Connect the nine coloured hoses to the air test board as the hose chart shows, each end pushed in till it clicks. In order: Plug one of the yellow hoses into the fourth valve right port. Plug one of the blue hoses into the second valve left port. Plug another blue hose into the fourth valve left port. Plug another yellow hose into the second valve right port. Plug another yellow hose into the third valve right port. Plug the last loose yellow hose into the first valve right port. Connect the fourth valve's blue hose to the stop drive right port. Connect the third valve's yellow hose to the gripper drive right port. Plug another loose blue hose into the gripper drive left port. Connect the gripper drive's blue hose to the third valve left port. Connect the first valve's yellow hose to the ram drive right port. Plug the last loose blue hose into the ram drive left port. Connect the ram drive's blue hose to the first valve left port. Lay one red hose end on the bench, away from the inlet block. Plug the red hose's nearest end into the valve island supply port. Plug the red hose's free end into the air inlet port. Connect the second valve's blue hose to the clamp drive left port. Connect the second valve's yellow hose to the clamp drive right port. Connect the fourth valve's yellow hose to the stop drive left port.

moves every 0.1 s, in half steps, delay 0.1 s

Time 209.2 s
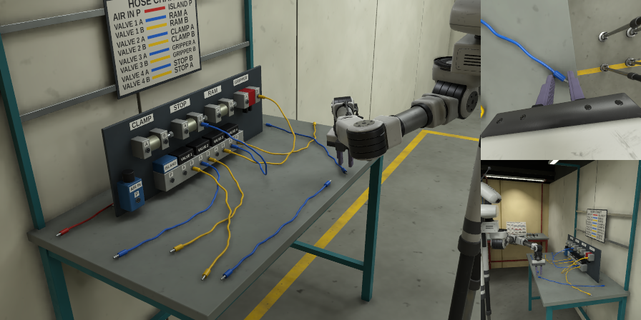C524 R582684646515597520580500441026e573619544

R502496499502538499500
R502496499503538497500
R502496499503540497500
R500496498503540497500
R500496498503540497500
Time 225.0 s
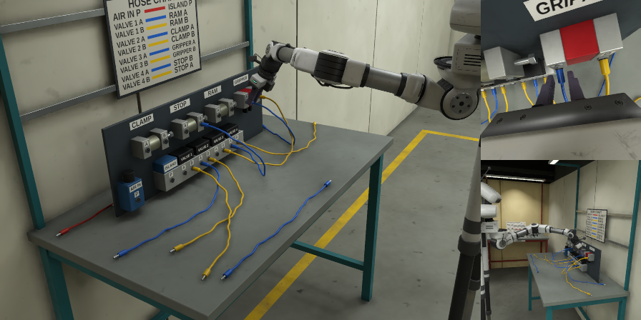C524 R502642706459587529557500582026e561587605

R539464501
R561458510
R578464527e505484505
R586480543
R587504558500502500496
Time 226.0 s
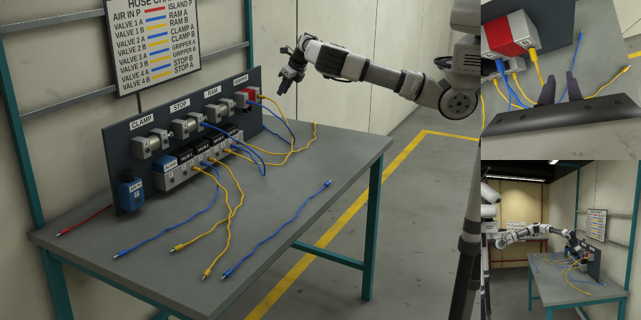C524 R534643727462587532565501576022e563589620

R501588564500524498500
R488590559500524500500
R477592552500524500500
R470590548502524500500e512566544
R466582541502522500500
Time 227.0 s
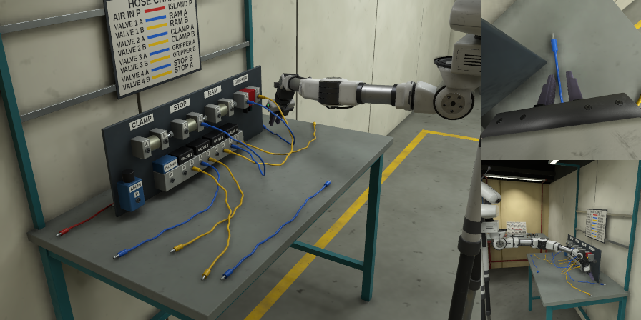C524 R525682750476587543587500549022e570618641

hold
hold
hold
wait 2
R496508499
R495520497
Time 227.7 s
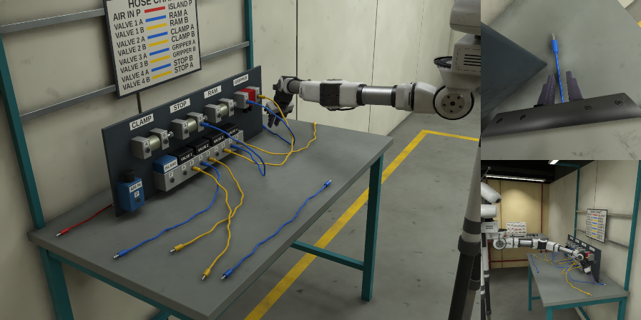C524 R525682751476587544587500548022e570618641

R497528497
R496530499
R498524500
R498518500
R500510500
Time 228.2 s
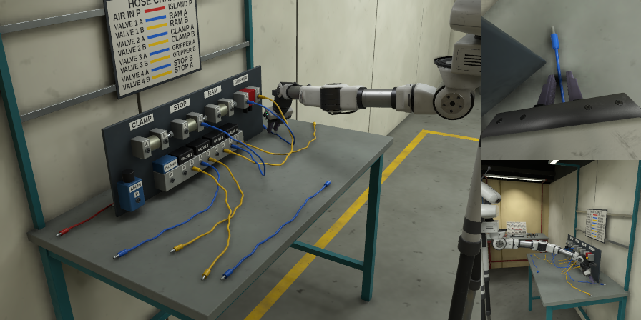C524 R524689750476587544587500548022e571622642

R500504500
hold
R500504500500500500478
hold
hold
hold
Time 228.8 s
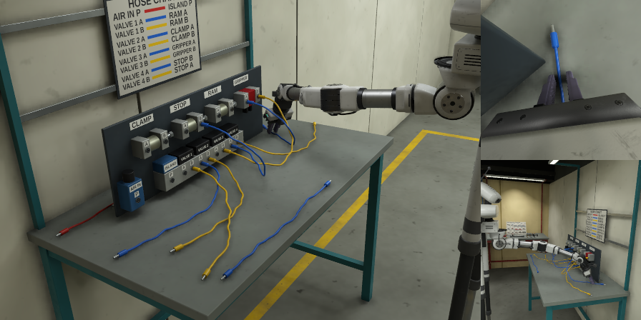C524 R524689750476586544587500548016e571622641

hold
hold
hold
hold
R514498495498506500500
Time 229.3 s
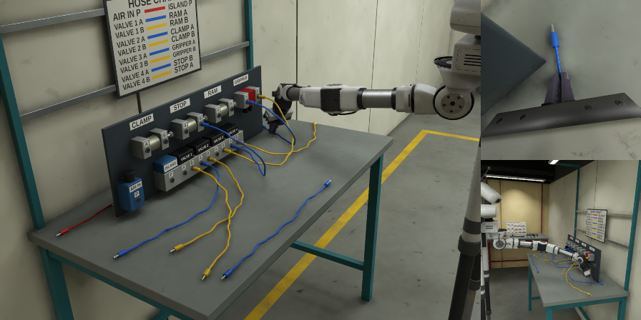C524 R524689750476586544587500549004e571622641

R529492490498510500500e485482476
R545488484500518500500
R558488481500526500500
R560496479500528498500
R557502483500528498500
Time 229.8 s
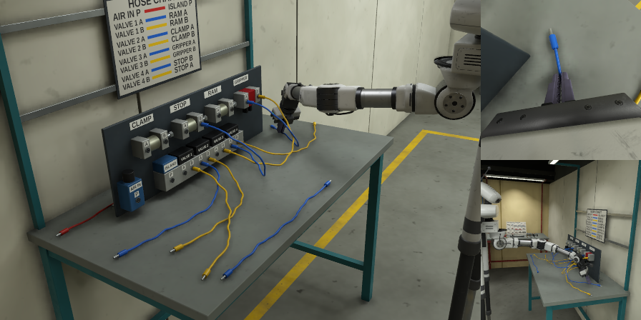C524 R535688746483587547595501533004e565620632

R544508486500520498500e489500475
R531510489500512500500
R516506493
hold
hold
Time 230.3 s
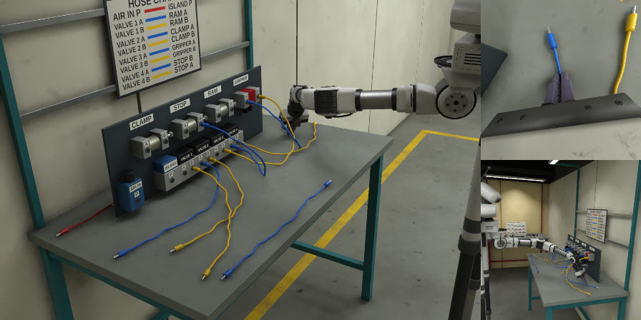C524 R542689744488587548597500523004e564620628

hold
hold
hold
hold
hold
R500500502500500500521
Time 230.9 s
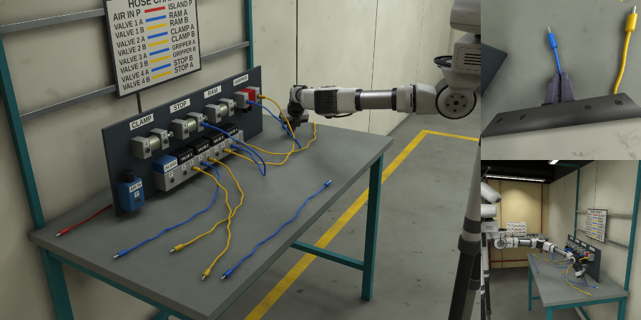C524 R542689744488587548597500523004e564620628

hold
hold
hold
hold
hold
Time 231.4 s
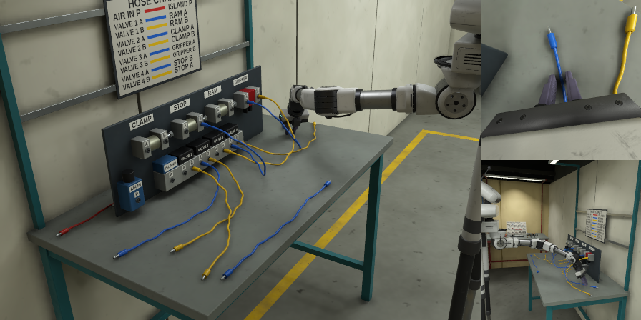C524 R542689744488587548597500523025e564620628

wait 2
R500492500
R503478505
R499464520
R491456547500498500500
R483462564500496500500
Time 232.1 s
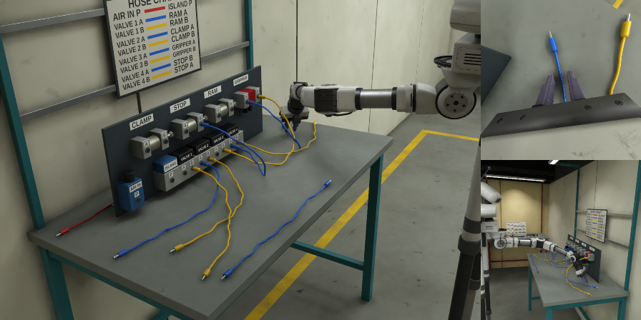C524 R542684747488587549597500523025e565618632

R480480567500496500500
R481500553500496500500
R486514532
R492516515
hold
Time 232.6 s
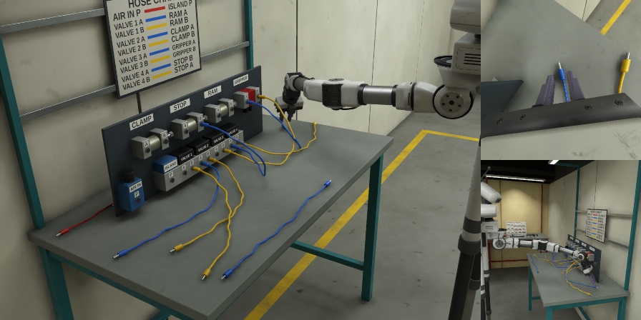C524 R538682760487587548597500525025e573620646

R500502502
hold
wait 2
R500510502500496500500
R501522502500492500500
R503530503500492500500e505506505
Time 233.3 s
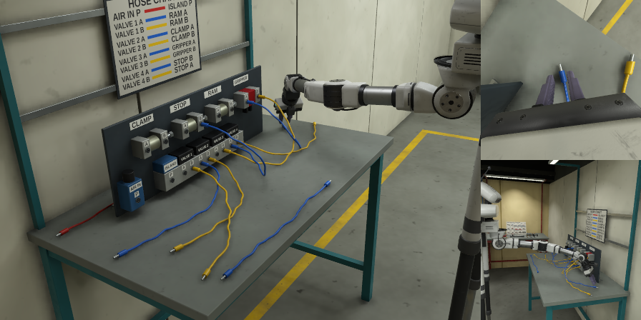C524 R538684761486587548596500527025e574621647

R501530502500492500500
R500524502
R500518500
R500510500
hold
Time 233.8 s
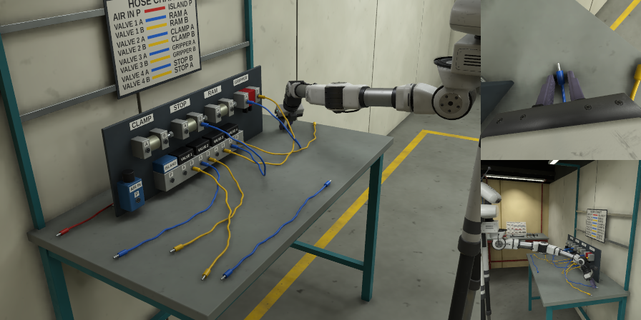C524 R538689761484586548595500532025e575623648

hold
R500508500498500500475
hold
hold
hold
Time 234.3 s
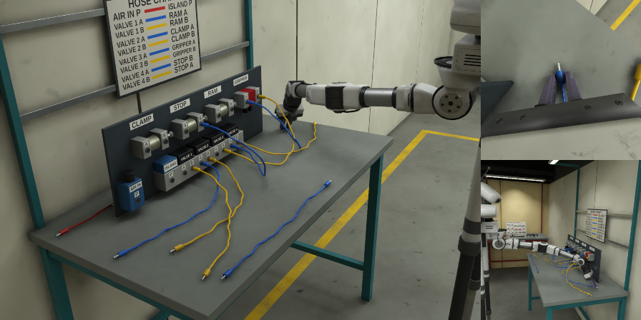C524 R538689761484587547595500532012e575623649

hold
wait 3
R510490492500498500500
R523470481500496500500
R533442467500490500500e462448450
R537426455499486498500
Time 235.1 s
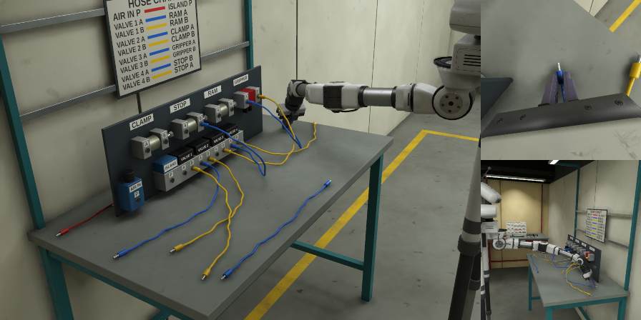C524 R541685758483587547594500534012e570617642

R536418445497482497500
R532418436497482497500e472426444
R523418427498482500500e476422437
R514420421496480499500
R504426415497480497500
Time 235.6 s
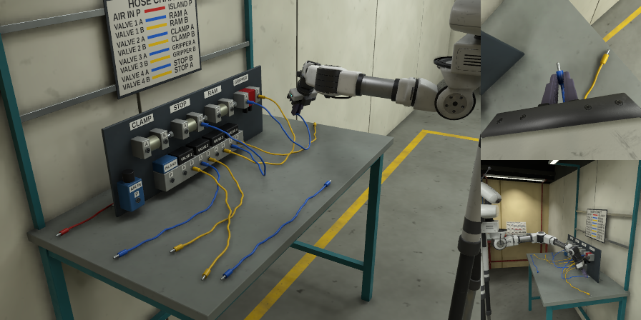C524 R549664742476587543587500549012e563599626

R496432411497482497500e487444425
R485440408499482498500e492444422
R475446406499480498500
R466456402497480497500
R457464402496482499500e501470418
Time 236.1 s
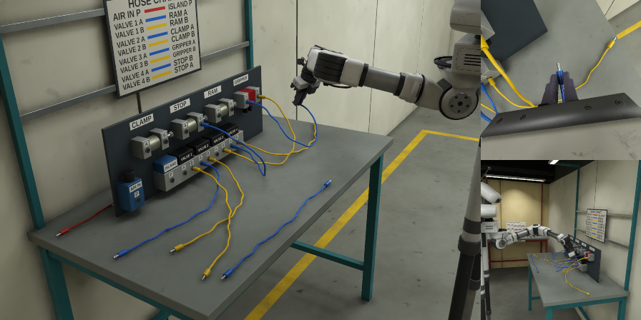C524 R546649718471588536577500563012e561586604

R449474404498482500500e505472419
R444480405499480498500e506480421
R438490407499480498500e505494427
R432500412497480497500e505502435
R427510417499482498500e506506442
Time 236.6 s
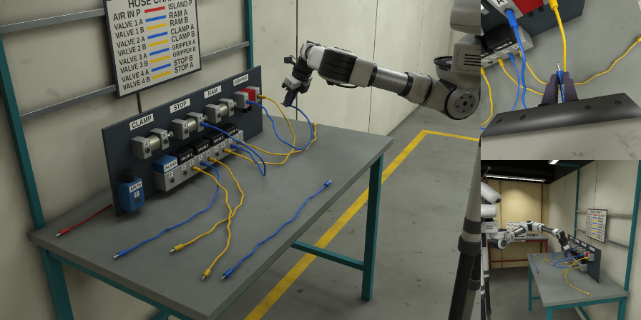C524 R532643693466589530565500576012e562583584

R424516420498484500500e506508450
R421526426498488500500e502520455
R417534433e501526461
R418542440
R418548446
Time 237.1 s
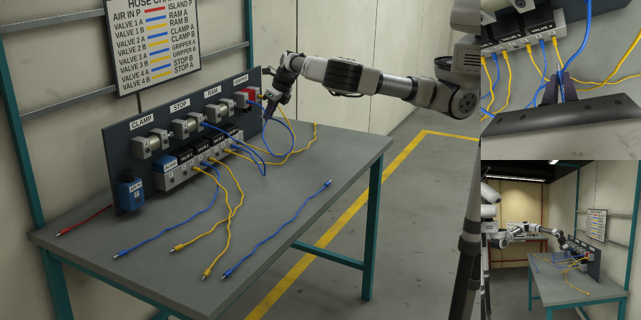C524 R511650673465590525557500582012e563589573

R416554454
R417560462e492546498
R421566471e489546514
R425568478e490550518
R434564484e488550526
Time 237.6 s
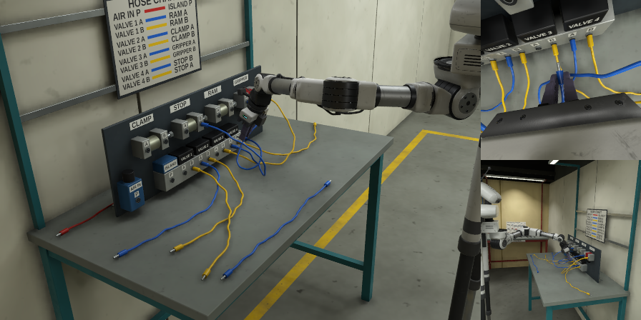C524 R490665663465590525557500582012e560602574

R445556491e492542525
R458544496e492536527
R469534499e495528521
R484518500e497512514
hold
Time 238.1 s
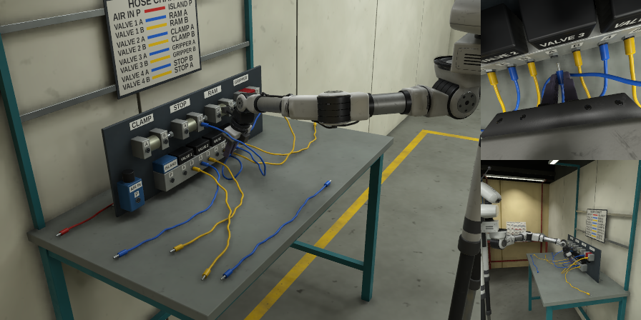C524 R478678661464590525557500582012e558610580

hold
R502500500
hold
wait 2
R496498501
R491498502
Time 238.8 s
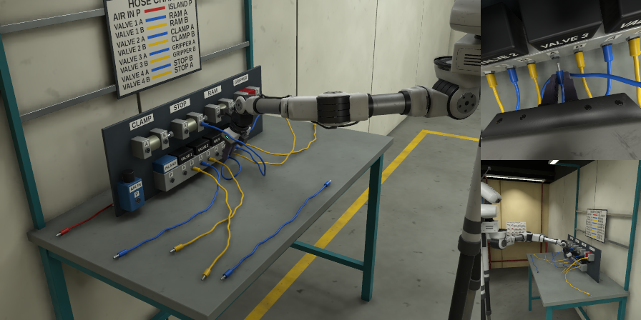C524 R477678661464590525557500582012e558610580

R488500505
R488500507
R490500508
R488500505
R488500507
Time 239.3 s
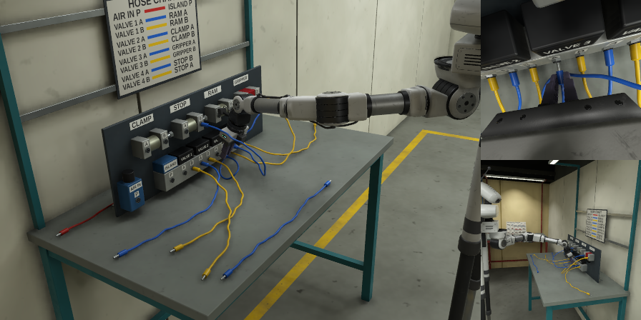C524 R476678661465591524557500582012e558611583

hold
R488500507
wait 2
R493500503
R498500500
hold
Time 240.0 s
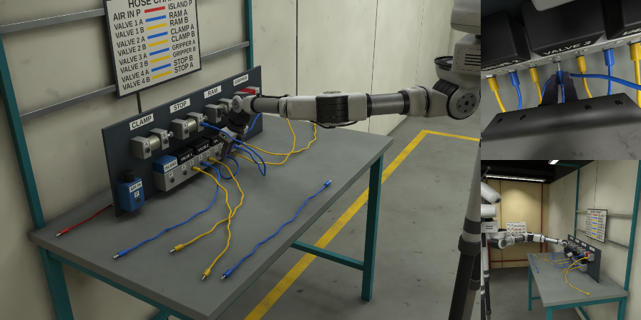C524 R476678661465590524557500582012e558611582

hold
hold
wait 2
R496498501
hold
R495498503
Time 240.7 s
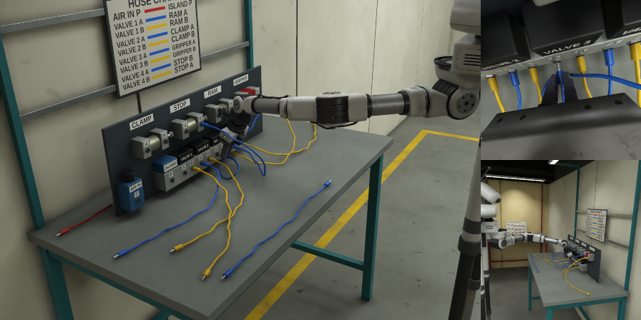C524 R476678661465590525557500582012e558611582

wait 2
R496500501
hold
R494498501
hold
R495496503
hold
R495498503
R497498505
